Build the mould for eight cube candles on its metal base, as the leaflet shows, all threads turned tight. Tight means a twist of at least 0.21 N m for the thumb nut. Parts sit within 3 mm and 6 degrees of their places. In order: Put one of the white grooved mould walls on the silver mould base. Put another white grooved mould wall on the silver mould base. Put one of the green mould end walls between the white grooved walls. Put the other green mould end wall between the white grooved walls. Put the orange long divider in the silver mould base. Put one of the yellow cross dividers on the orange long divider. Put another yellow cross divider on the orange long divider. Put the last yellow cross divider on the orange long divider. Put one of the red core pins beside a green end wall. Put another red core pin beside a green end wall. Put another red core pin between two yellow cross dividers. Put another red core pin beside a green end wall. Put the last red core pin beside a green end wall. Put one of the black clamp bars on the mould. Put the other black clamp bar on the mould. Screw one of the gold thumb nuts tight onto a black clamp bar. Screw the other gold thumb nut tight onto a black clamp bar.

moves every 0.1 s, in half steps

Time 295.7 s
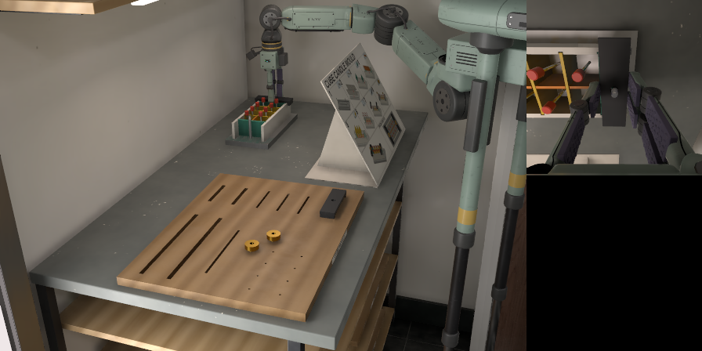C524 R500646737501600500536499593034e588590722

R500500500500500500508
hold
hold
hold
hold
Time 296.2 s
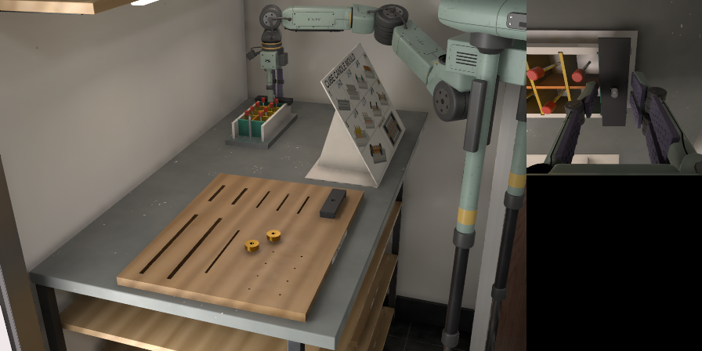C524 R500646737501600500536499593042e588590722

R500480500
R500462500
R500458500
R500466500
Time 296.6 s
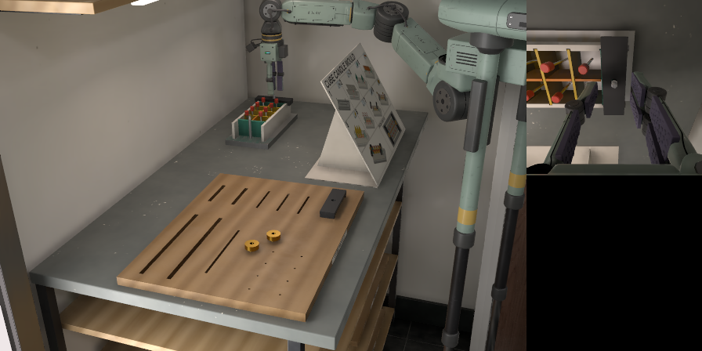C524 R500639737501600500536499593042e588588721

R500480500
hold
hold
R500502500
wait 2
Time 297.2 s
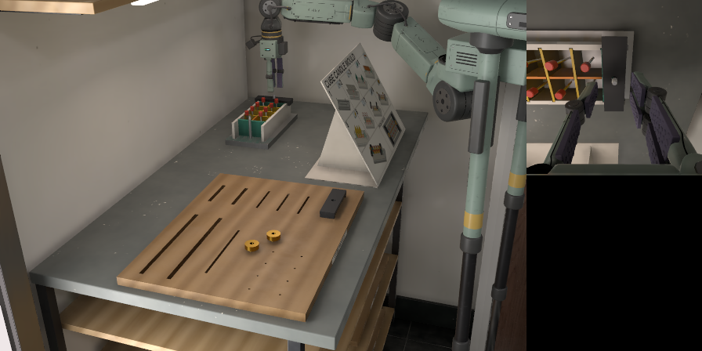C524 R500637737501600500536499593042e588587720

B498501503
B492504512
B484508524
B476512537
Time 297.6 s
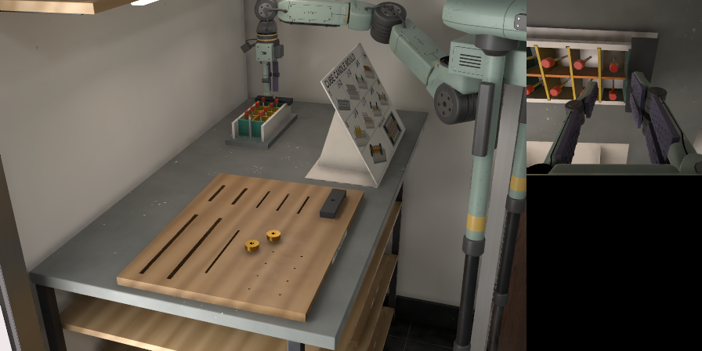C524 R495637724501600500531500595042e585587714

B468515548
B462517557
B457519564
B454521569
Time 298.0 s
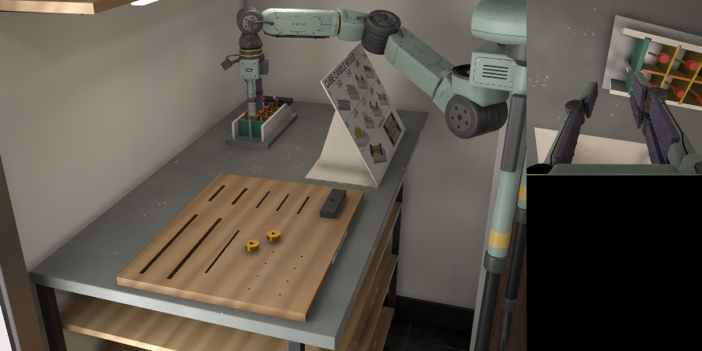C524 R483637674501600500513500599042e574587683

B453521571
B452521572
B453520571
B456519567
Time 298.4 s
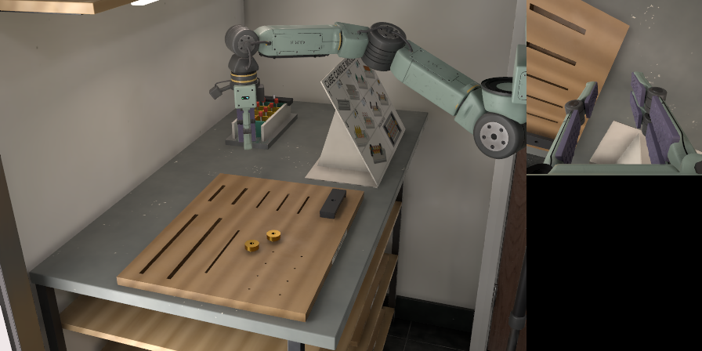C524 R481637612501600501491499600042e568587641

B461518560
B465516552
B473513541
B480510531
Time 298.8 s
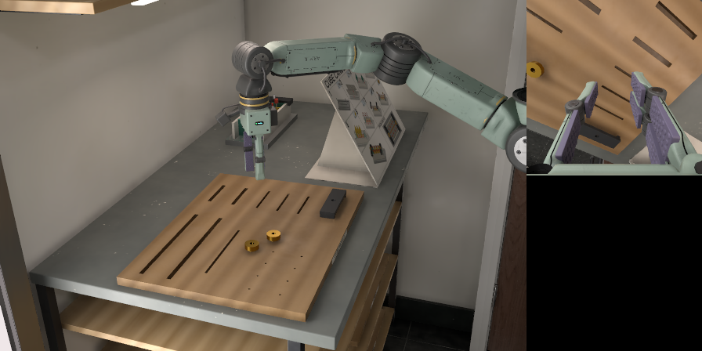C524 R488637571501600501477499597042e569587609

B489505518
hold
hold
hold
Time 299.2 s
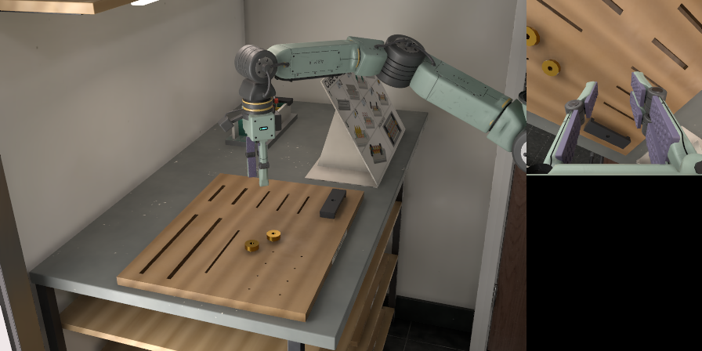C524 R489637567501600501475499597042e570587604

hold
hold
hold
hold
R522508502500486500506e512510525
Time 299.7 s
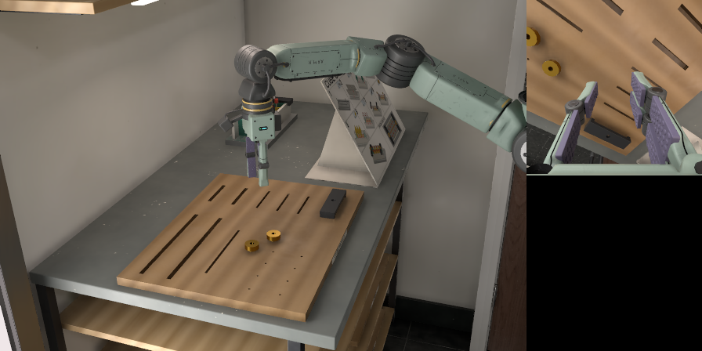C524 R489637566501600501475499597042e570587604

R547516507500468500500e526520552
R571526513500452500500e541518569
R589532516498440500500
R601536515498434498500
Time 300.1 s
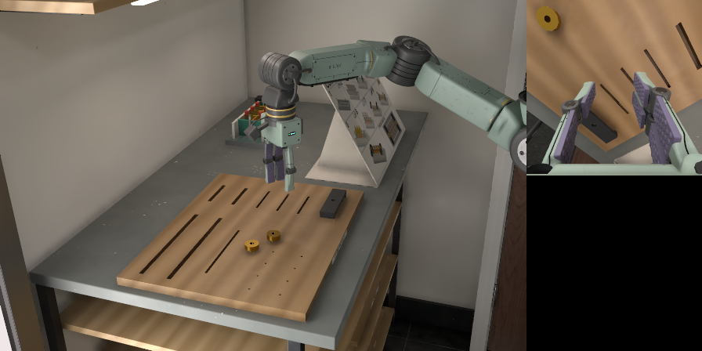C524 R504642569500600501444499583048e579590618

R601536515500432498500
R599536515500432498500
R589532514498440498500
R565524512498456498500
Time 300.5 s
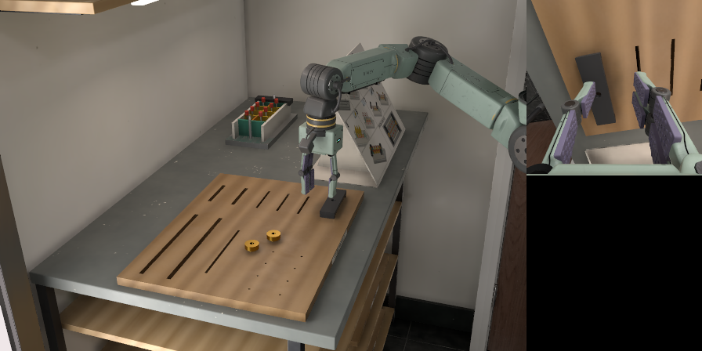C524 R522649572499600501414499552048e592595632

R543516507500470498500
R522508502500484498500
hold
hold
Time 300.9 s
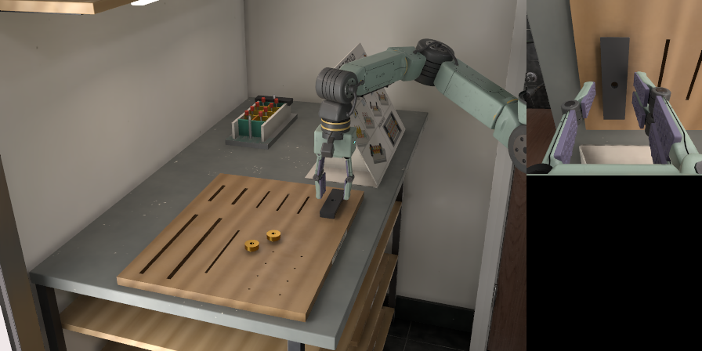C524 R530652573499600500406499534048e596597636

hold
hold
hold
R498502502
hold
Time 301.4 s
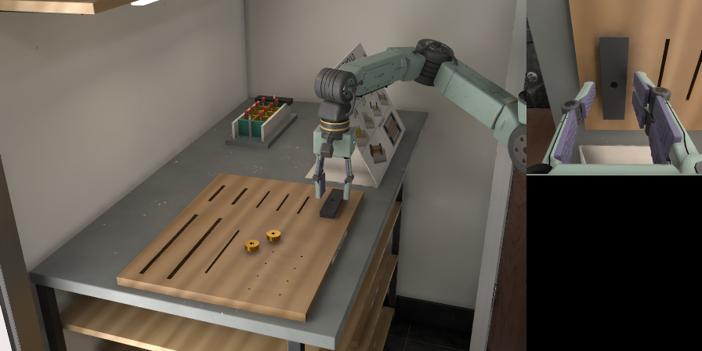C524 R530652574500600500406500534048e596597635

hold
hold
R500514498500500498493
R500526498
R500520500
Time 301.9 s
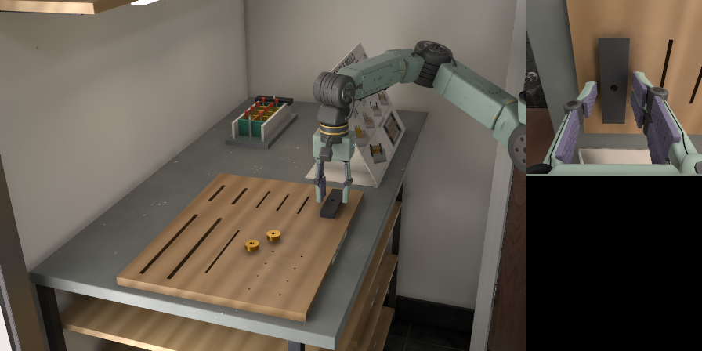C524 R530655574501600500406501534041e595598635

hold
hold
R500500498500500500460
hold
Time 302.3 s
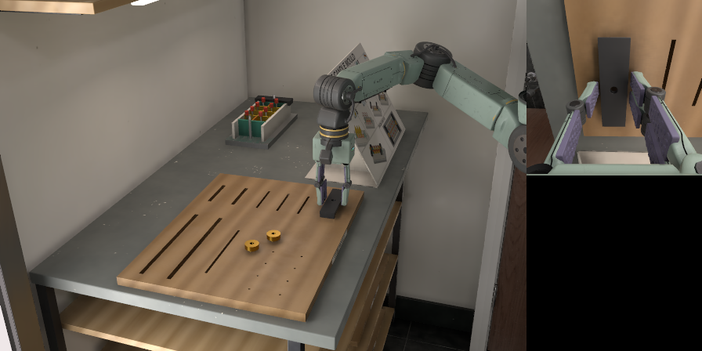C524 R530656573501600500406501534038e595598636

R500500500
hold
hold
hold
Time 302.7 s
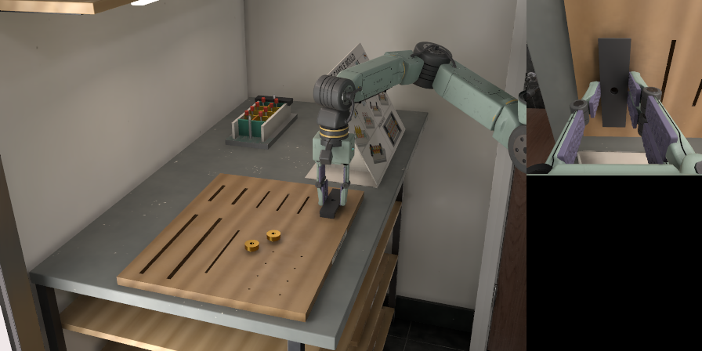C524 R530656573501600500406501534034e595598636

R500480500500484500500
R500460500500466500500
R500438500500446500500
R498424500500434500500
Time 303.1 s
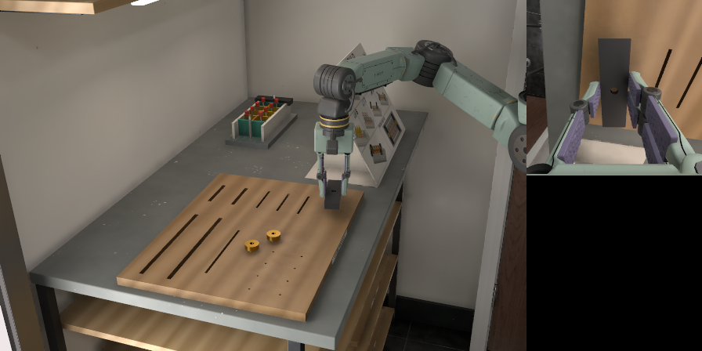C524 R530650574501600500402501517034e595597635

R496418500500426500500
R492424505500424500500
R473442516500422500500
R452468527500424500500e479494483
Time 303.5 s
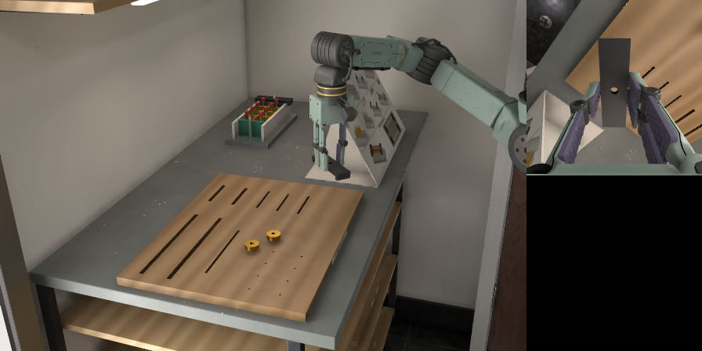C524 R529633574500600500407500462034e593595633

R437488538500424500500e479490481
R429496543502424502500e471504480
R423500545502422502500e464514478
R423504545500422502500e470496474
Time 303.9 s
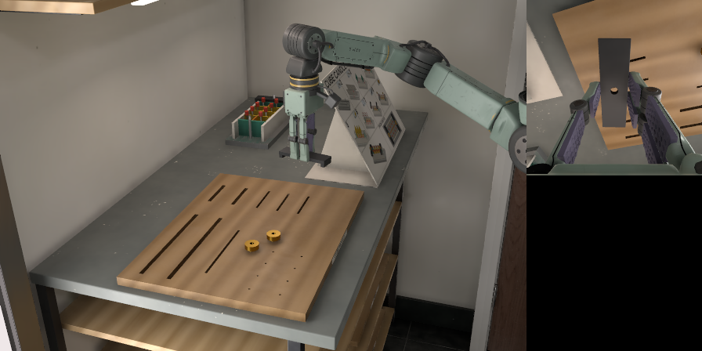C524 R512630583501600500449500414034e586596628

R435512541500426502500e476496478
R450518532502434504500
R469524518502450504500
R486524507502468502500
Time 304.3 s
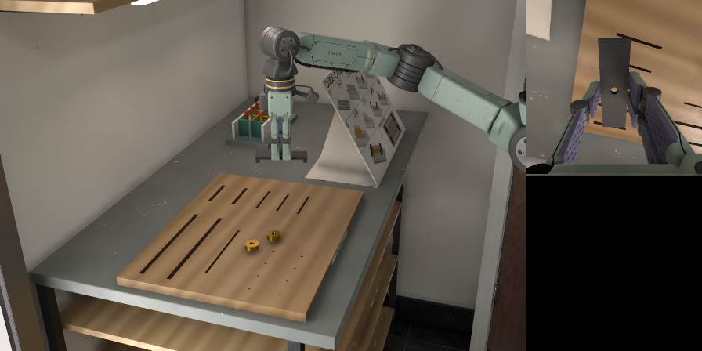C524 R502633590500600500492500400034e581597624

R496514502500484500500
R500506500500494500500
hold
hold
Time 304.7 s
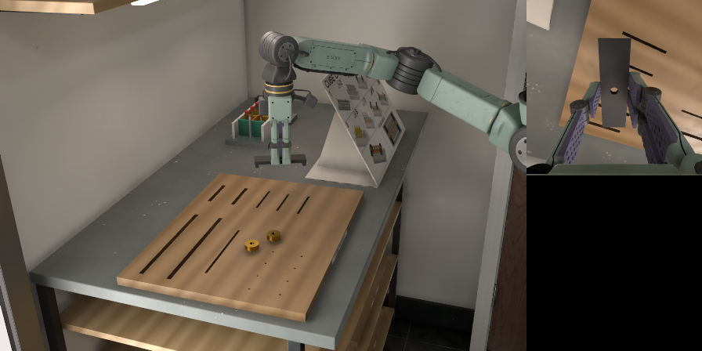C524 R501636590500600500503500400034e581598624

hold
Re510472497
Re517446491
Re521438487
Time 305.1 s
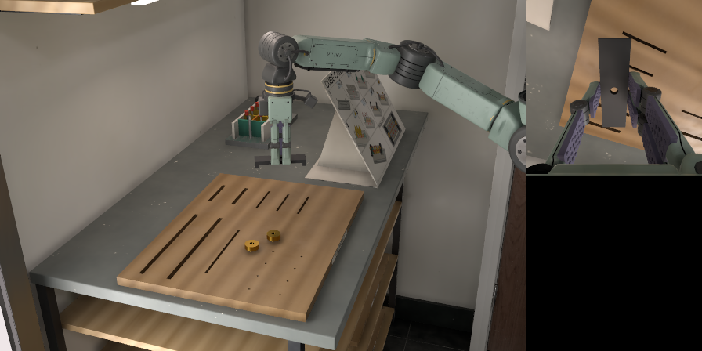C524 R501636590500600500503500400034e583593624

Re519440483
Re517442479
Re516442473
Re514448471
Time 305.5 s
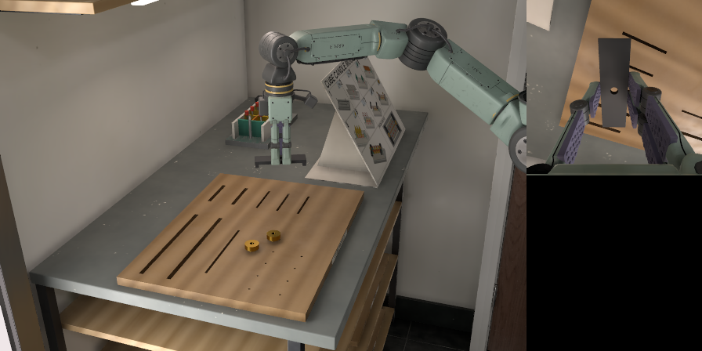C524 R501636590500600500502500400034e587580619

hold
Re504486494
hold
hold
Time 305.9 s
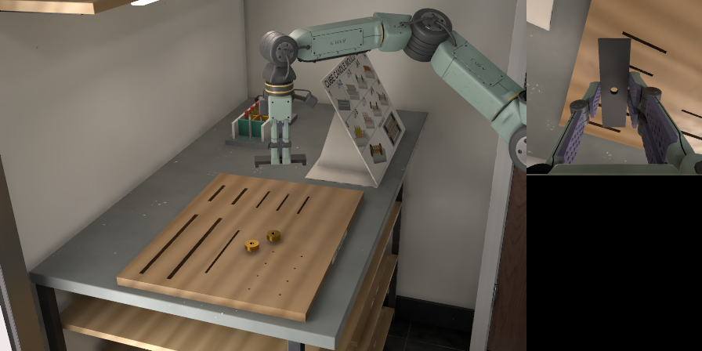C524 R501635590500600500502500400034e588575616

hold
B504500496
B513498486
B527496471
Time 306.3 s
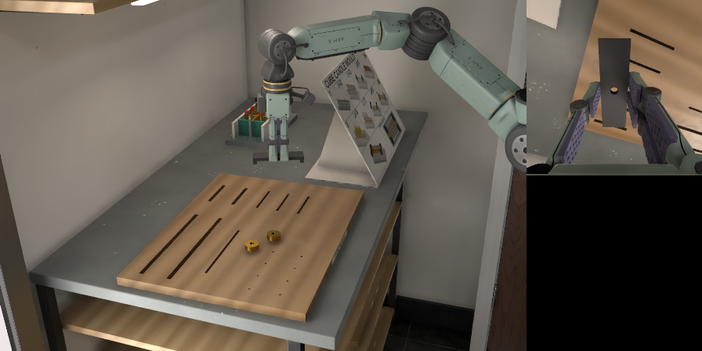C524 R499635596499600501500501400034e587575619

B540494457
B551493446
B557492440
B560491435
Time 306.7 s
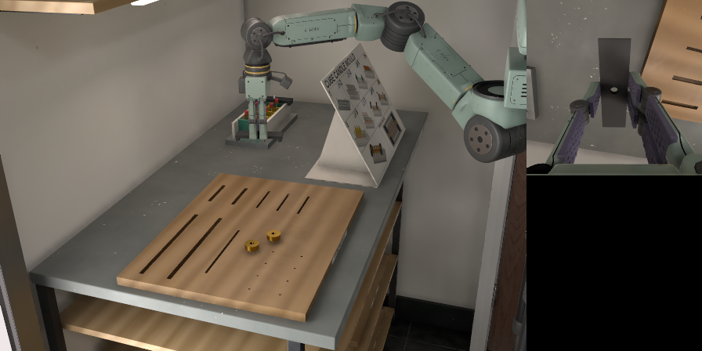C524 R487635637500600500483500401034e579575642

B559490436
B555491441
B546493450
B535495462
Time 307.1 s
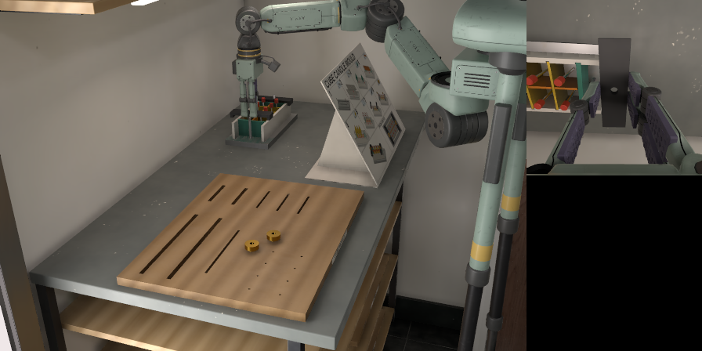C524 R483636679500600500467500406034e574576670

B523497475
B509499489
hold
hold
